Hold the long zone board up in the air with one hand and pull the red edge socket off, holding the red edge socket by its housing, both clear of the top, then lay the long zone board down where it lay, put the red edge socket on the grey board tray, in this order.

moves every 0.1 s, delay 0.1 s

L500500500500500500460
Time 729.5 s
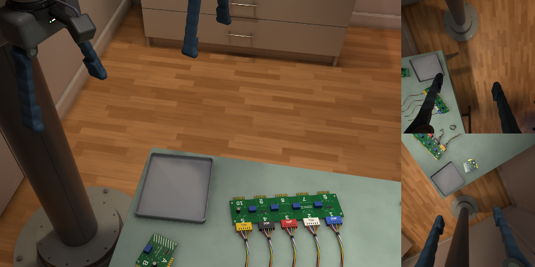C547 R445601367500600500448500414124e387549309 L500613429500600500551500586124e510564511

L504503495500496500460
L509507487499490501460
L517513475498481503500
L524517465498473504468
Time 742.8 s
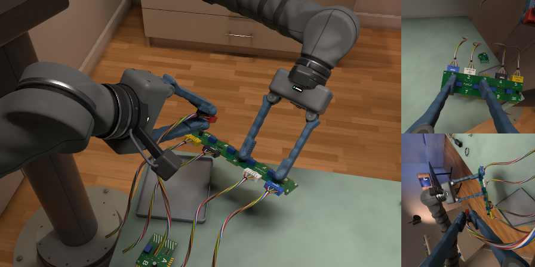C547 R498602363558559557456581461008e383591308 L523636362457571444420499560057e503600467

R491502524502493523500 L523491497504478498500
R491502523502493523500 L523492497504478498500e500503506
R490503523502494523500 L525495496505478498500e500502502
R490504523502494523500 L526500495505478498500
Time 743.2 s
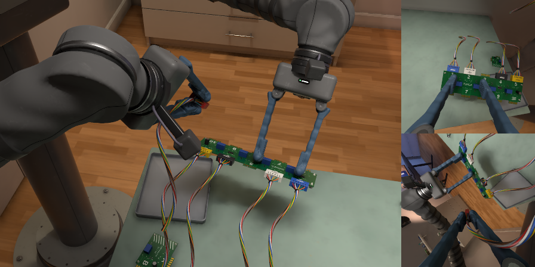C547 R495602370537569562439569460008e394583311 L531633361474575439407499538057e504601470

R490512523502494522500 L528508494505478499500
R491522522502494521500 L531516493506478499500
R493537518502495517500 L531525492507479499500
R495547512501496512500 L529531492510481499500
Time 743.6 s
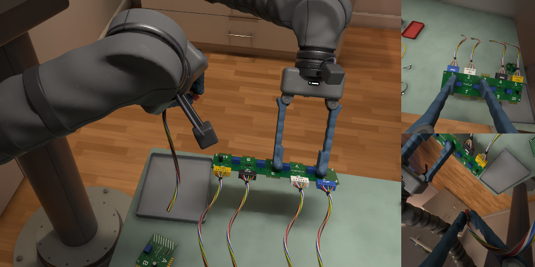C547 R492606378513574566427552456008e404578316 L540635359491579439401498513057e503601469

R497554507501498507500 L523534494513486499500
R499557503 L515533496516490499500
R499558501e496533505 L508531498517495500500
R500557500 L504528499518498500500
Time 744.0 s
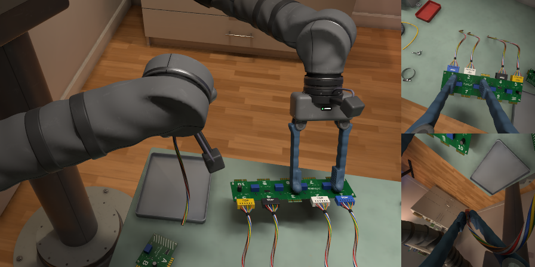C547 R490622381503574567423544455008e408584320 L549646357501587450400498495057e501598459

R500553500 L501525501517499501500
R500549500 L501523501515500501500
R499543500 L499522505512500500500
R500536499 L499524508508500500500
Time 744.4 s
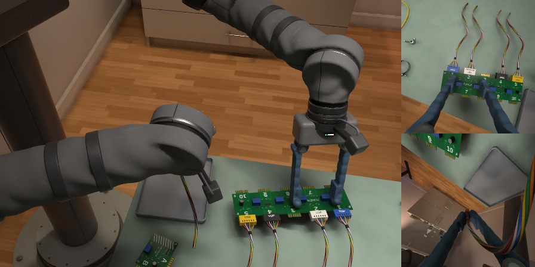C547 R490641381502574568423544455008e407594322 L550655357501595467400499492057e495589442

R500525500 L499523509
R500514501 L500520507
R500505500 L499514503500500500513
R500501500
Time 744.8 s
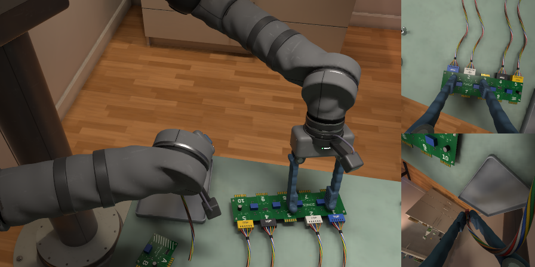C547 R490650381503574567423544455008e406599323 L549663359501597474400499492057e490588435

hold
hold
R500500500 L500500500
hold
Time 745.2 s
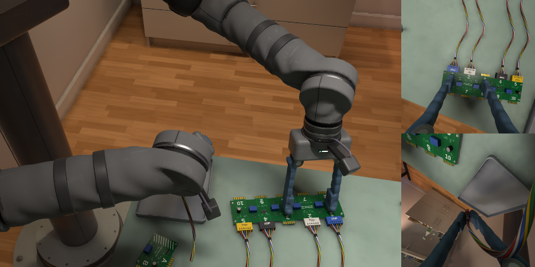C547 R490651381503574567423544455008e406599323 L549665360501597474400499492070e490589435

hold
hold
hold
hold
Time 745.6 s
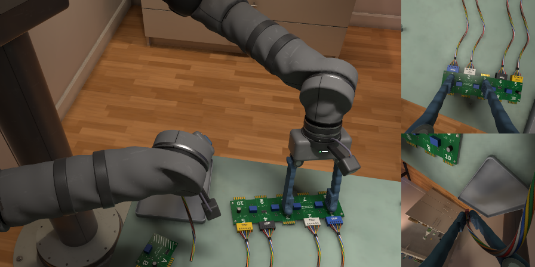C547 R490651381503574567423544455008e406599323 L549665360501597474400499492070e490589435

hold
R500501500 L500498500
R500506500 L500490500
R500512500 L500481500
R500519500 L500472501
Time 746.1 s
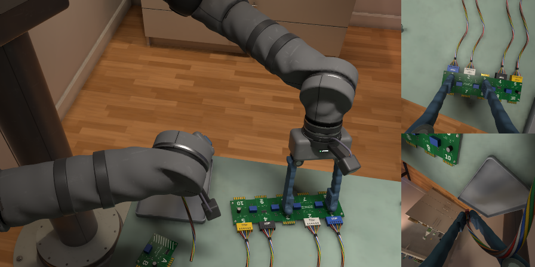C547 R490651381503574567423544455008e406599323 L549664360501597474400499492070e491589436

R500522500 L501465504
R500521500 L501460509
R500517500 L501457514e519493528
R500513500 L501457519
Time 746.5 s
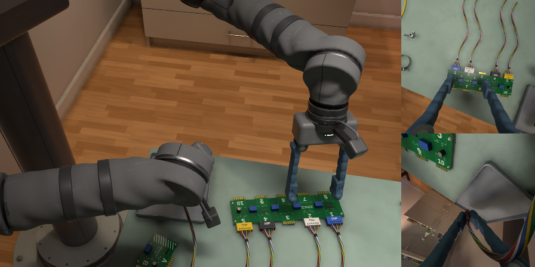C547 R490658381503574567423544455008e406602325 L550653360502597474400500492070e496587442

R500511500 L502459521
R500509500 L502467519
R500508500500500500510 L502476515
R500506500 L500487508
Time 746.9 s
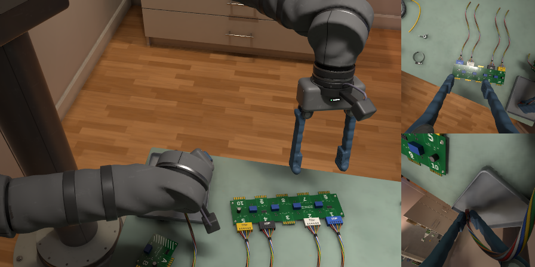C547 R490662381503574567423544455008e406604326 L550639367502596474400500492070e502585453

L500494504
L500498501
hold
hold
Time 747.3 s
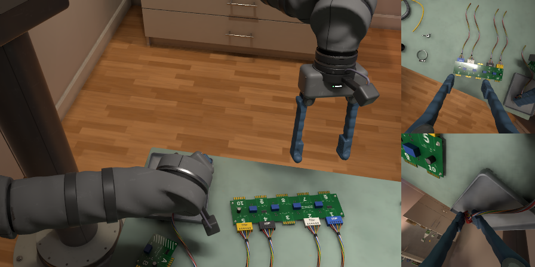C547 R490663381503574567423544455018e406604326 L550636369501597474400499492070e503583455

hold
hold
R495495501
R490490501
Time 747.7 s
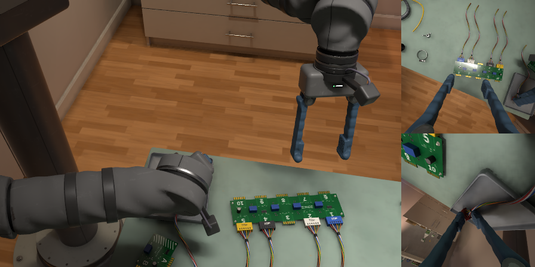C547 R490663381503574567423544455018e406604326 L550636369501597474400499492070e503583455

R487485501
R487482501500500500531
R490472502
R491460502
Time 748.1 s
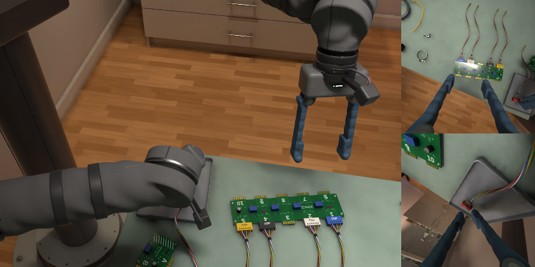C547 R486658382503574567423544455019e403603323 L550636369501597474400499492070e503583455

R492448501
R493444501
R494450501
R496462501e499486495
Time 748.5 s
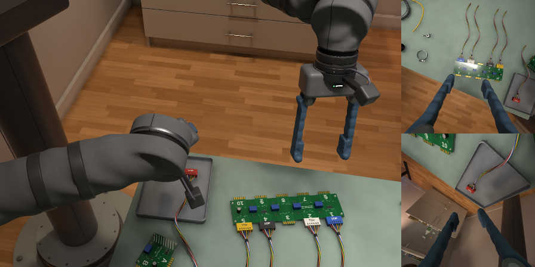C547 R484642382503574567423544455049e401597318 L550636369501597474400499492070e503583455

R497478501
hold
hold
R500499500
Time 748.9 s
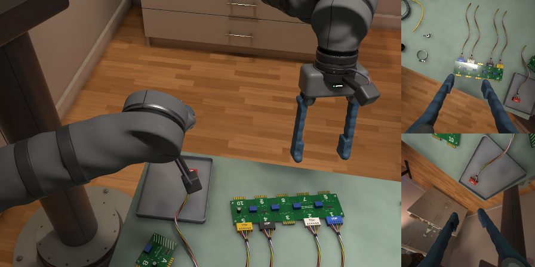C547 R483634383503574567423544455049e400593317 L550636369501597474400499492070e503583455

hold
hold
hold
hold
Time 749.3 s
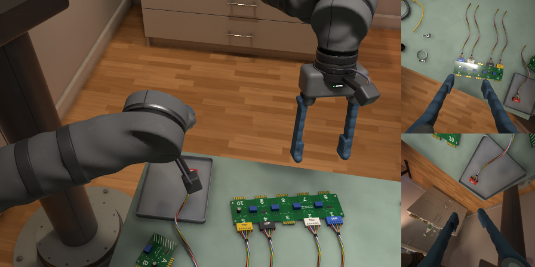C547 R483634382503574567423544455049e401593317 L550636369501597474400499492070e503583455

hold
hold
hold
hold
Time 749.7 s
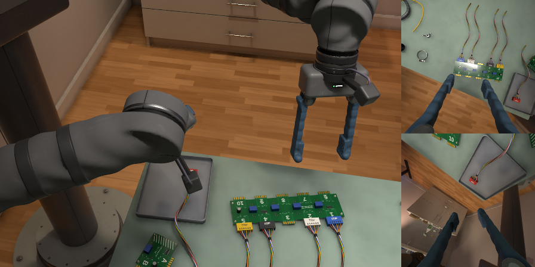C547 R483634382503574567423544455049e401593317 L550636369501597474400499492070e503583455

done
